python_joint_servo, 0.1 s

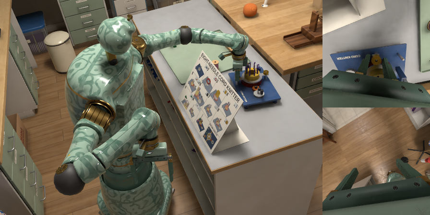R joints 157 77 -124 137 -146 148 -113, 344 -399 283, 10 -41 -91, -96 -26 1, 110. L joints 76 55 -63 78 114 -116 -121, 549 417 94, -1 0 -100, -3 100 0, 35. Torso joints 281. Base. Camera 659 -1030 1241, -27 69 -68, 96 25 -12
right.servo_j([2.732, 1.341, -2.172, 2.383, -2.548, 2.582, -1.977])
right.gripper.move(0.110)
left.servo_j([1.320, 0.962, -1.094, 1.357, 1.985, -2.022, -2.112])
left.gripper.move(0.035)
torso.move(0.281)
base.move(0.000, 0.000, 0.000)

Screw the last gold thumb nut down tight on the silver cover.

left.servo_j([1.354, 0.972, -1.148, 1.357, 2.000, -1.991, -1.617])
